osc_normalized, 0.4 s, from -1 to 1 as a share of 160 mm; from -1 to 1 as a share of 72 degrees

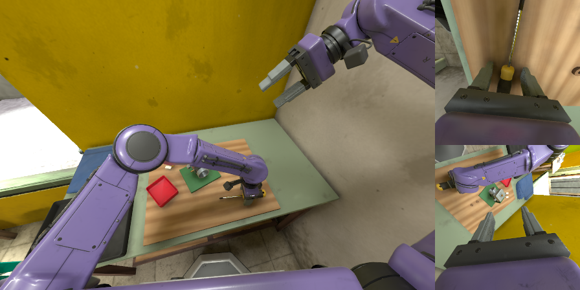R 460 -166 456, 0 69 -73, 0 73 69, 58. L 384 -143 28, 0 0 -100, 100 2 0, 60. Base. Camera 129 -6 639, 67 -4 -74, -7 -100 0

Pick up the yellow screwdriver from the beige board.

[0.000, 0.000, 0.000, 0.000, 0.000, 0.000, -0.23, -0.003, -0.001, -0.006, 0.000, 0.000, 0.000, 0.57, 0.000, 0.000, 0.000]
